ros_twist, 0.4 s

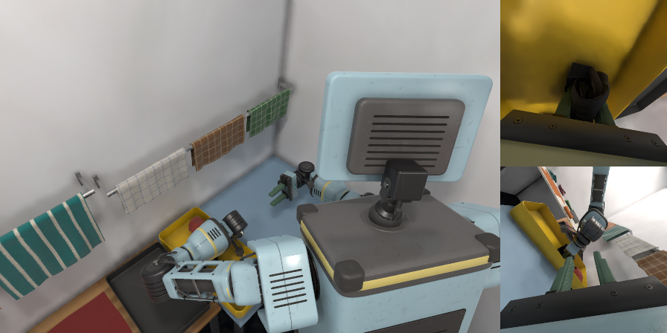R 472 120 171, -54 84 0, 21 14 97, 36. L 372 399 31, 5 52 -85, -51 75 43, 31. Base. Camera -264 391 1099, 70 -17 -70, -21 -98 2

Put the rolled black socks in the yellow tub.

right_twist: {linear: {x: 0.000, y: 0.000, z: 0.000}, angular: {x: 0.00, y: 0.00, z: 0.00}}
right_gripper: {position: 0.036}
left_twist: {linear: {x: 0.000, y: 0.001, z: 0.002}, angular: {x: 0.00, y: 0.00, z: 0.00}}
left_gripper: {position: 0.039}
cmd_vel: {linear: {x: 0.000, y: 0.000}, angular: {z: 0.000}}
